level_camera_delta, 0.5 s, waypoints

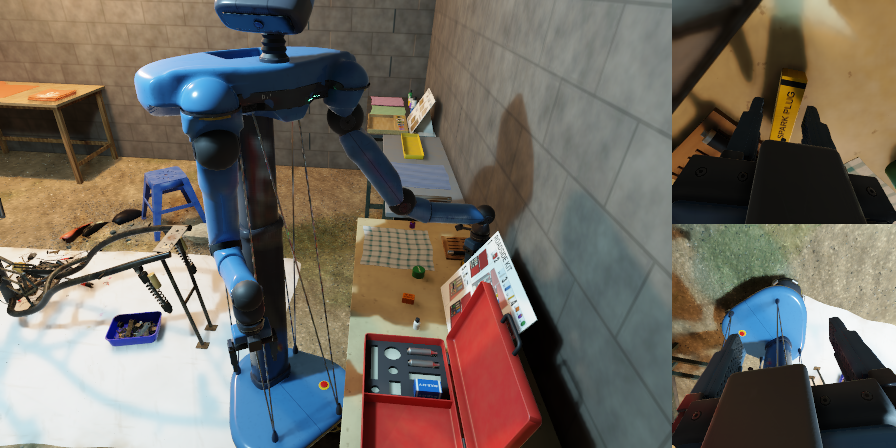R -198 885 765, 0 100 0, -93 0 -37, 94. L 555 951 1307, -1 100 0, -85 0 -52, 44. Base. Camera 980, 1 51 86, 100 -2 0

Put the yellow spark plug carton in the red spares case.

R500500500500500500500 L499504500500501500471 B500500500
